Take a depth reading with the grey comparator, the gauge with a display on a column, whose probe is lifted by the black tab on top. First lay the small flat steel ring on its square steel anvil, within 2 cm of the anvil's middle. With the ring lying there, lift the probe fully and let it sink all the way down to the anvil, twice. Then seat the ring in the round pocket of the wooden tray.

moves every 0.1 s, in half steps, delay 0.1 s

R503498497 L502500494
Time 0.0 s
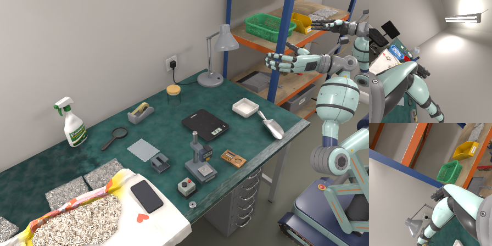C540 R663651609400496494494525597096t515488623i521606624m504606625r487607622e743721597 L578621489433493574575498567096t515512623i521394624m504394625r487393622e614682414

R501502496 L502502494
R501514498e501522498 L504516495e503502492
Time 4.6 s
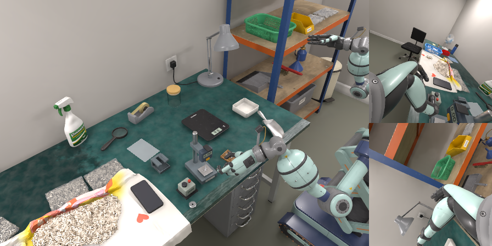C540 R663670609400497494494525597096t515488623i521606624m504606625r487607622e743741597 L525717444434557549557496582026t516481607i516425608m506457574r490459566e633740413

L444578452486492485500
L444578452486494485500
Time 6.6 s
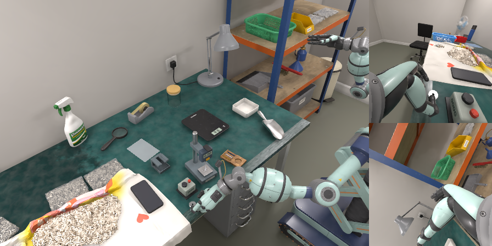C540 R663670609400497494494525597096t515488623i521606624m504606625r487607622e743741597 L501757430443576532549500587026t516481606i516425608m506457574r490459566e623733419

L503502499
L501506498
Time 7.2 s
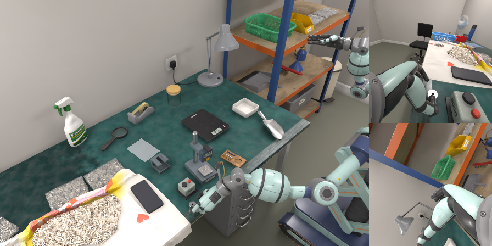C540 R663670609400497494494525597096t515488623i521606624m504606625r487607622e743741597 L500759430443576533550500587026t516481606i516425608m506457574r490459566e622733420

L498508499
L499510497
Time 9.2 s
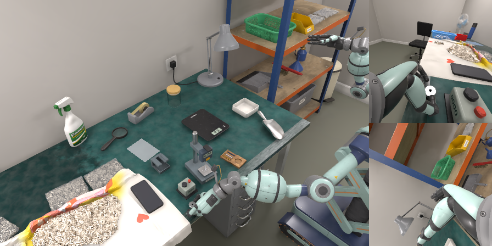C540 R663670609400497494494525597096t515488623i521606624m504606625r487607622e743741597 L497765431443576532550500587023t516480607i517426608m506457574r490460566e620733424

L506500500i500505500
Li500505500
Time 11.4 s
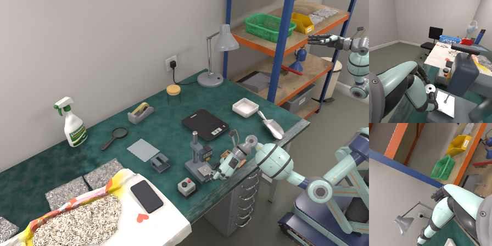C540 R663670609400497494494525596096t515488623i521606624m504606625r487607622e743741597 L520750462438576521533501594015t518474607i517434608m506455563r490457557e624742429

Lt499499498i501504498
R503498497 L503498499502500501500t499499499m500500502r500500501
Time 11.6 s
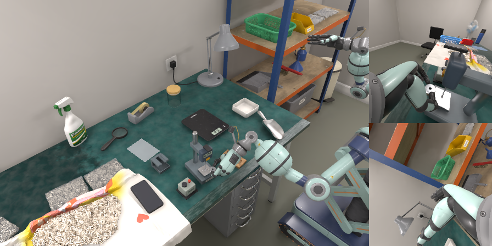C540 R663670609400497494494525596096t515488623i521606624m504606625r487607622e743741597 L521749465438576520532501595015t518474607i517434608m506455563r490457556e623742432

L503500497r500501502
Lt499499499m500501503r500501503
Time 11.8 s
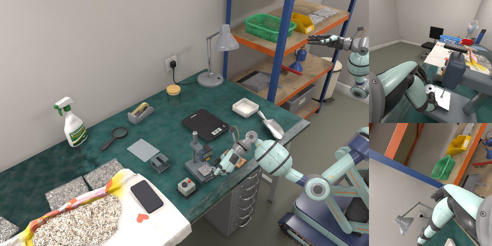C540 R663670609400497494494525597096t515488623i521606624m504606625r487607622e744741597 L521749465438576521532500595015t517474607i518434608m506455564r490457556e623742432

Lr500501502
hold
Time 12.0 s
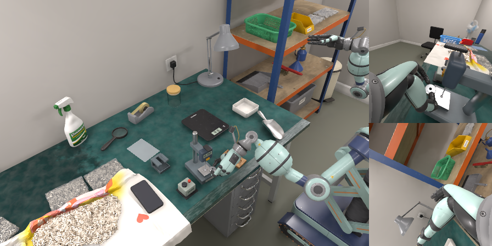C540 R664671609400497494494525597096t515488623i521606624m504606625r487607622e744741597 L521749465438576521532500595014t517474607i518435608m506456566r490458558e623742432

hold
hold
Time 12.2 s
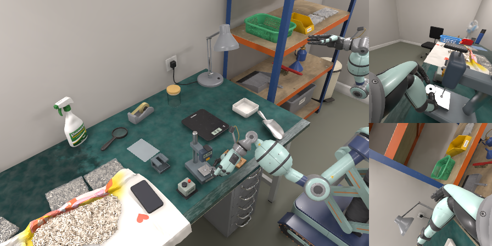C540 R663671609400497494494525597096t515488623i521606624m504606625r487607622e744741597 L521749465438576521532500595014t517474607i518435608m506456566r490458559e623742432

L500502500
L497506503
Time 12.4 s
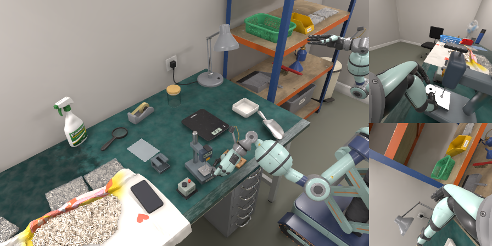C540 R664671609400497494494525597096t515488623i521606624m504606625r487607622e744741597 L521749465438576521532500595014t517474607i518435608m506456566r490458559e623742432

L497508503
L499506504
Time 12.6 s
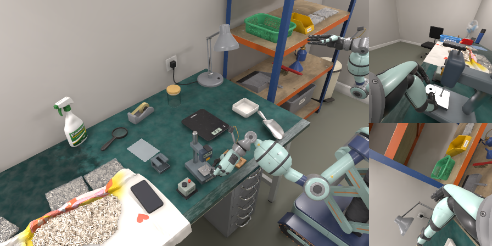C540 R664671609400497494494525597096t515488623i521606624m504606625r487607622e744741597 L520750466438576521532500595014t517474607i518435608m506456566r490458559e623742433

L499506504
L497506503
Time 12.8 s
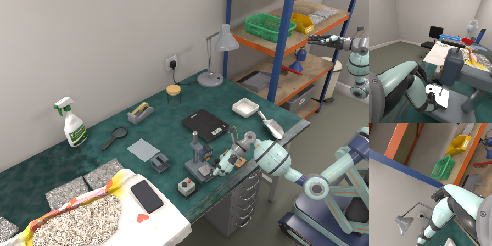C540 R663671609400497494494525597096t515488623i521606624m504606625r487607622e744741597 L520751466438576521532500595014t517474607i518435608m506456566r490458559e623743433

L497506503
L499506504
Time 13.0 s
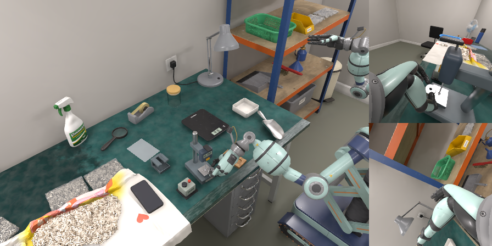C540 R664670609400497494494525597096t515488623i521606624m504606625r487607622e744741597 L519752467438576521532500595014t517474607i518435608m506456566r490458559e622743434

L499506504
L499508502
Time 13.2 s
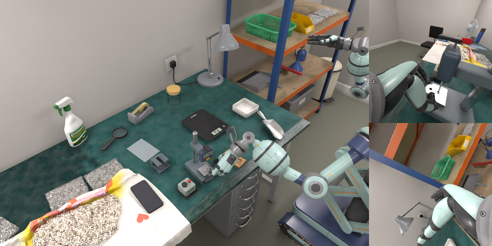C540 R663671609400497494494525597096t515488623i521606624m504606625r487607622e744741597 L519752468438576521532500595014t517474607i518435608m506456566r490458559e622743435

L500508500
L500510500
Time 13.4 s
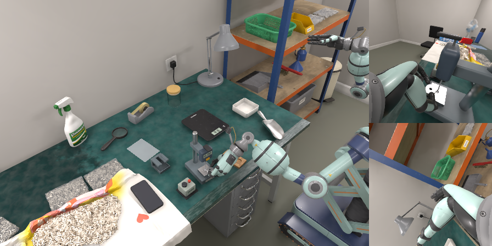C540 R664671609400497494494525597096t515488623i521606624m504606625r487607622e744741597 L518753468438576521532500595014t517474607i518435608m506456566r490458559e622743435

L503508499
L503508499
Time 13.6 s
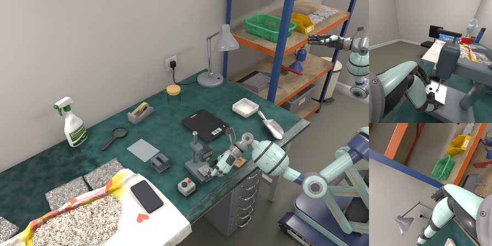C540 R664670609400497494494525597096t515488623i521606624m504606625r487607622e744741597 L518754468438576521532500595014t517474606i518435608m506456566r490458559e622743436

L503496499
hold
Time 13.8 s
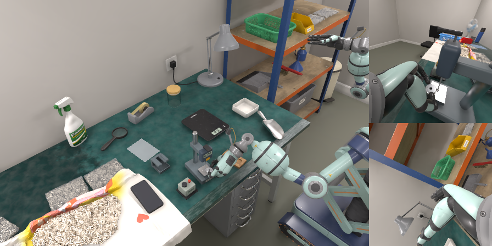C540 R664670609400496494494525597096t515488623i521606624m504606625r487607622e744741597 L518755468438576521532500595014t517474606i518435608m506456566r490458559e623744436

hold
hold
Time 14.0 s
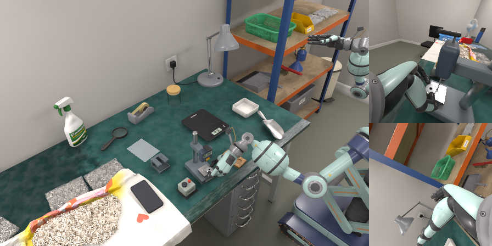C540 R663671609400497494494525597096t515488623i521606624m504606625r487607622e744741597 L518754468438576521532500595014t517475606i518435608m506456566r490458559e622743436

R503498497 L503498497
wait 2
L498500499
L496500501
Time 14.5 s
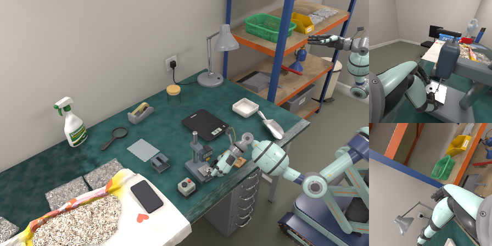C540 R664671609400497494494525597096t515488623i521606624m504606625r487607622e744741597 L518754468438576521532500595014t517474606i518435608m506456566r490458559e622743436

hold
Lt501499499
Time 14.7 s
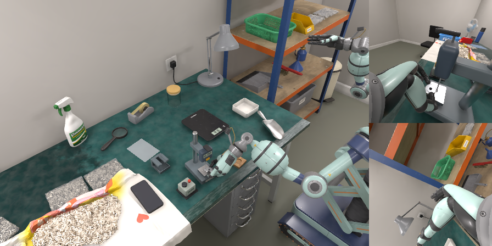C540 R664671609400496494494525597096t515488623i521606624m504606625r487607622e744741597 L518754468438576521532500595014t517474606i518435608m506456566r490458559e622743436

Li500503499
hold
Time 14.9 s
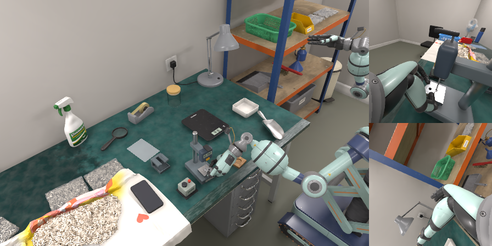C540 R664671609400496494494525597096t515488623i521606624m504606625r487607622e744741597 L518754469438576521532500595014t517474606i518435607m506456566r490458559e622743437

hold
hold
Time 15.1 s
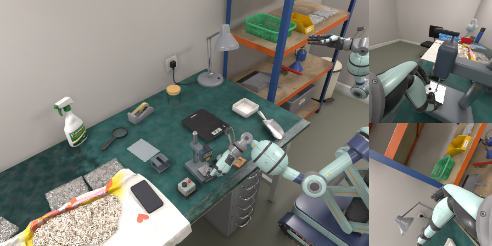C540 R664671609400497494494525597096t515488623i521606624m504606625r487607622e744741597 L517754469438576521532500595014t517475606i517435608m506456566r490458559e622743437

Li500501500
Lt500501500i500499500
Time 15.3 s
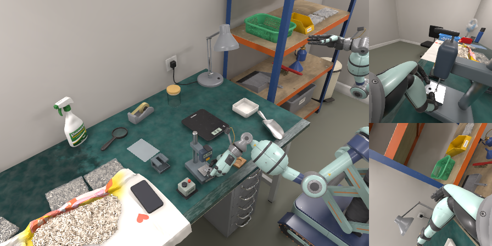C540 R664671609400497494494525597096t515488623i521606624m504606625r487607622e744741597 L517754469438576521532500595014t517475606i517435608m506456566r490458559e622743437

hold
hold
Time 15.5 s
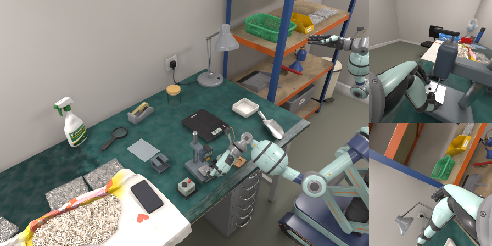C540 R664671609400497494494525597096t515488623i521606624m504606625r487607622e744741597 L517754469438576521532500595014t517474606i517434608m506456566r490458559e622743437

Lt499504500i499495500m500500503r500501503
Lt499507500i499492500m500500505r500501505
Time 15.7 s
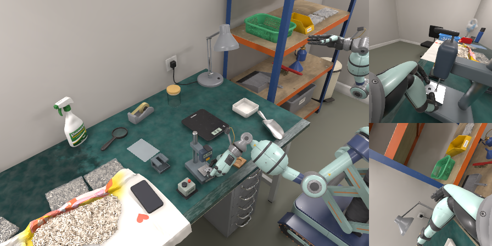C540 R664671609400497494494525597096t515488623i521606624m504606625r487607622e744741597 L517754469438576521532500595015t517475606i517434608m506456566r490458559e622743437

L501498496i499492500m500500506r500501505
Lt499503500r500501504
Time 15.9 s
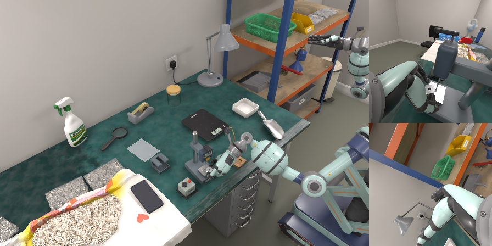C540 R664671609400497494494525597096t515488623i521606624m504606625r487607622e744741597 L517754469438576521532500595021t517479606i517430608m506456569r490459562e622743437

Lm500500503
hold
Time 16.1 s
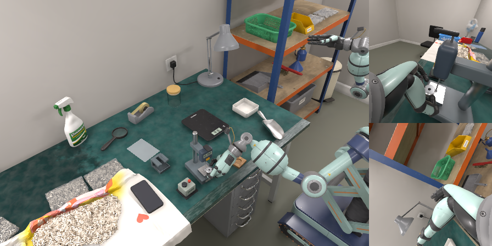C540 R664671609400497494494525597096t515488623i521606624m504606625r487607622e744741597 L517754468438576521532500595026t516482606i516425608m506456572r490460564e622743437

hold
L506480494501500503500
L512462489504502506500
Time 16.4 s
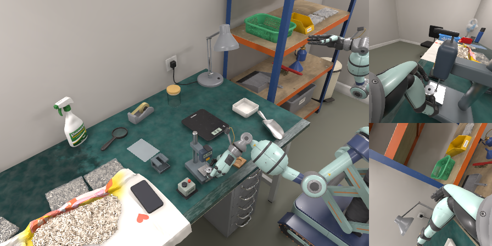C540 R664671609400497494494525597096t515488623i521606624m504606625r487607622e744741597 L517754468438576521532500595026t516482606i516425608m506456574r490460565e622743437

L518456483510504514500
L522462478515508520500r500500501
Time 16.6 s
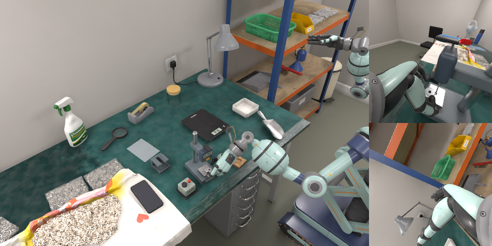C540 R663671609400497494494525596096t515488623i521606624m504606625r487607622e744741597 L518750468437574522533499595026t516482606i516425608m506456574r490460565e622743435

L524464479517510525500
L521462482521510526500e530518472
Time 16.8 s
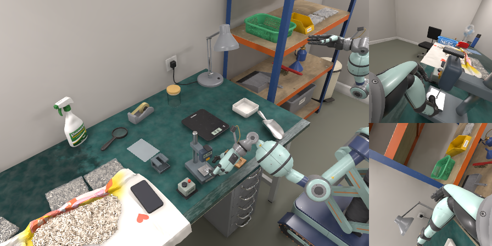C540 R664671609400496494494525597096t515488623i521606624m504606625r487607622e744741597 L520746466432568527535497594026t516482606i516425608m506456574r490460566e625744431

L518462489520510528500e527516482
L513460494520508528500e524518491
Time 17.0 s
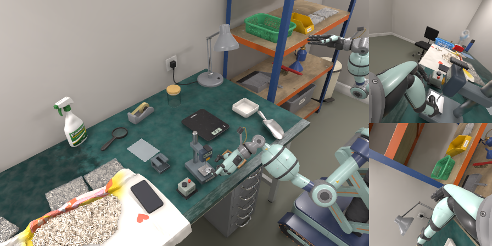C540 R664671609400496494494525597096t515488623i521606624m504606625r487607622e744741597 L522742465428560535539494592026t516482606i516425608m506456574r490460566e629747427

L511460497520508528500
L509462499520510528500
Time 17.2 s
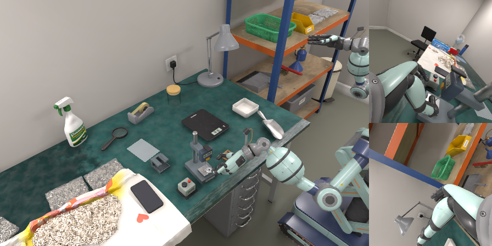C540 R664671609400496494494525597096t515488623i521606624m504606625r487607622e744741597 L523737464423549541543492590026t516482606i516425608m506456574r490460566e633749424

L508460503520510528500
L504462506520510528500
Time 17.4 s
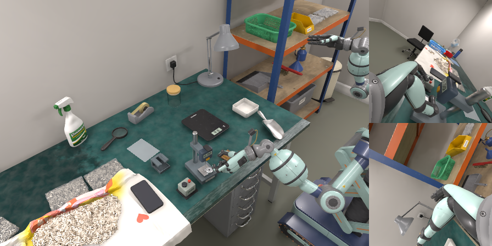C540 R664671609400497494494525597096t515488623i521606624m504606625r487607622e744741597 L523733465420538547547490588026t516482606i516425608m506456574r490460566e636751424

L501464511518510527500e507514517
L497464514518510527500e502512520
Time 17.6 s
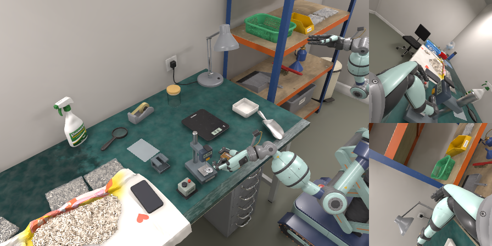C540 R664671609400497494494525597096t515488623i521606624m504606625r487607622e744741597 L524728466419527552551488585026t516482606i516425608m506456574r490460566e639753424

L498470512516508522500
L499480508510504514500
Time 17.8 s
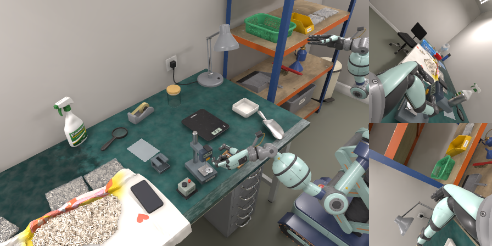C540 R664671609400497494494525597096t515488623i521606624m504606625r487607622e744741597 L523724468419515557555488582026t516482606i516425608m506456574r490460566e640754425

L501490504506502506500
hold
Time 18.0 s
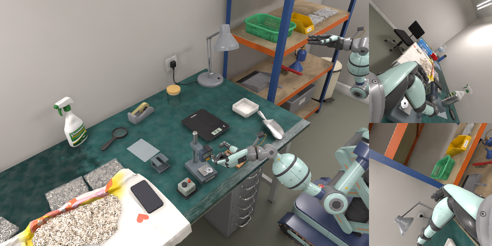C540 R664671609400497494494525597096t515488623i521606624m504606625r487607622e744741597 L523722469419508559558488581026t516482606i516425608m506456574r490460566e640756426

hold
L501498496
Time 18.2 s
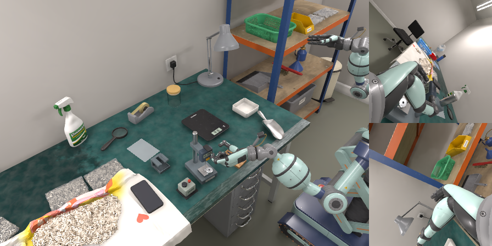C540 R664671609400497494494525597096t515488623i521606624m504606625r487607622e744741597 L523721469420507559558488580026t516482606i516425608m506456574r490460566e641756427

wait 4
L501498498
hold
hold
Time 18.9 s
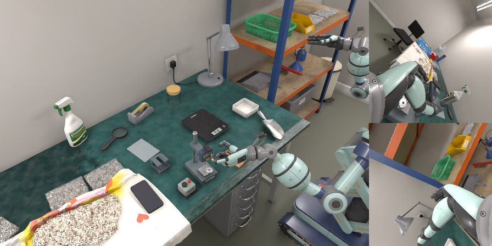C540 R664671609400497494494525597096t515488623i521606624m504606625r487607622e744741597 L523721469420507559558488580026t516482606i516425608m506456574r490460566e640756427

hold
L494500504
L485502512
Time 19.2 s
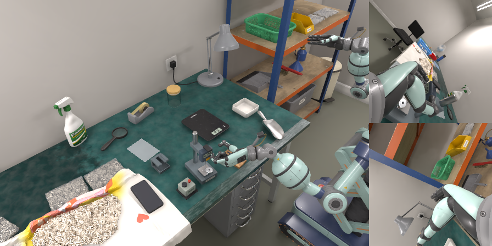C540 R664671609400497494494525597096t515488623i521606624m504606625r487607622e744741597 L523721469420507559558488581026t516482606i516425608m506456574r490460566e640756427

L484500516
L487494513
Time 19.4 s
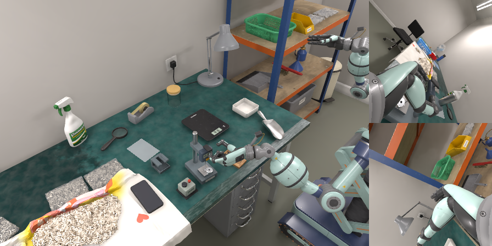C540 R664671609400497494494525597096t515488623i521606624m504606625r487607622e744741597 L521722471420507559558488581026t516482606i516425608m506456574r490460566e639756428

L494486506
L500480500
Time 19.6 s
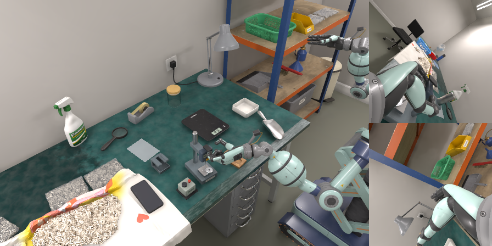C540 R664671609400497494494525596096t515488623i521606624m504606625r487607622e744741597 L519721473420507559558488581026t516482606i516425608m506456574r490460566e637755430

L503476497e482488504
L506470496499500502500e480484502
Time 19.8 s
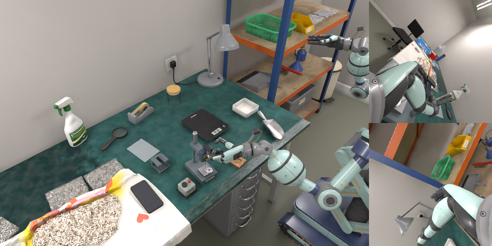C540 R663671609400497494494525597096t515488623i521606624m504606625r487607622e744741597 L519720473420507559558487581026t516482606i516424608m506456574r490460566e636755430

L506464494
L506464494
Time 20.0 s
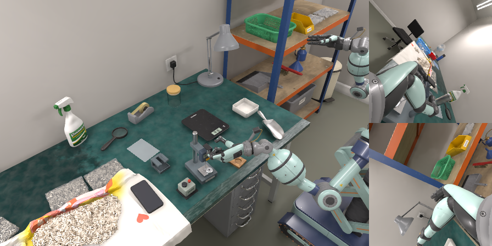C540 R663671609400497494494525597096t515488623i521606624m504606625r487607622e744741597 L519718473420507559558487580027t516482606i516424608m506456574r490460566e636754429

L506468494i500502499
L504472493
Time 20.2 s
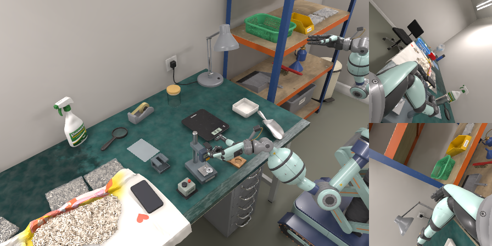C540 R663671609400497494494525596096t515488623i521606624m504606625r487607622e744741597 L519716473420507559558487580027t516482606i516424608m506456574r490460566e635753429

L505476491
L507478492i501502498
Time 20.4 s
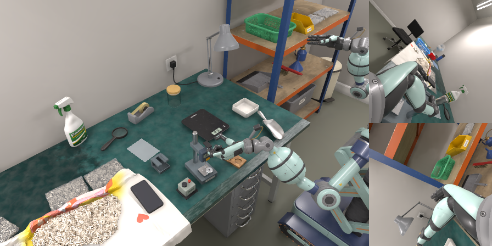C540 R663671609400497494494525596096t515488623i521606624m504606625r487607622e744741597 L519715473420507559558486580027t516482606i516424608m506456574r490460566e634752429

hold
hold
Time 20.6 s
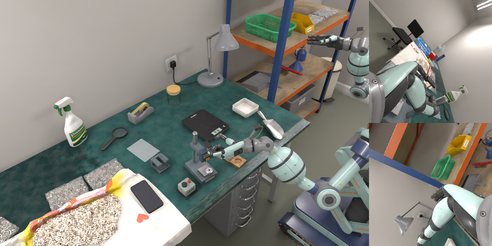C540 R663671609400497494494525596096t515488623i521606624m504606625r487607622e744741597 L519714472420507559558486580027t516482606i516424608m506456574r490460566e634752429

Li501503498
hold
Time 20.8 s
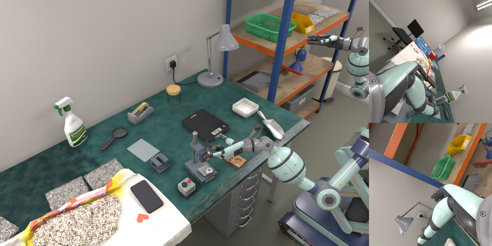C540 R663671609400497494494525596096t515488623i521606624m504606625r487607622e744741597 L519714472420507559558486580027t516482606i516424608m506456574r490460566e634752429

hold
L506480496
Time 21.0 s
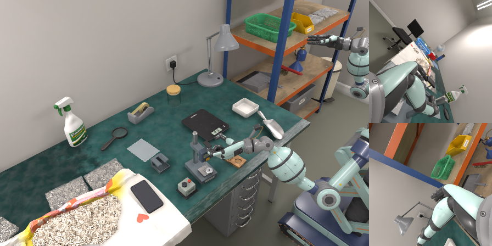C540 R663671609400497494494525597096t515488623i521606624m504606625r487607622e744741597 L519714472420507559558486580027t516482606i516424608m506456574r490460566e634752429

L505478497
L505478497i501504497
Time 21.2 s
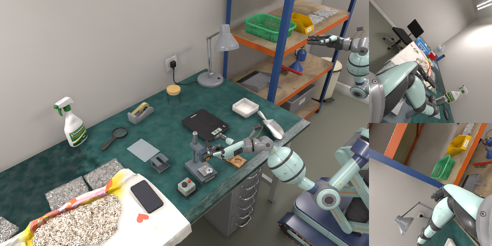C540 R663671609400497494494525597096t515488623i521606624m504606625r487607622e744741597 L519714473420507559558486580027t516482606i516424608m506456574r490460566e634752429

hold
Li501504498
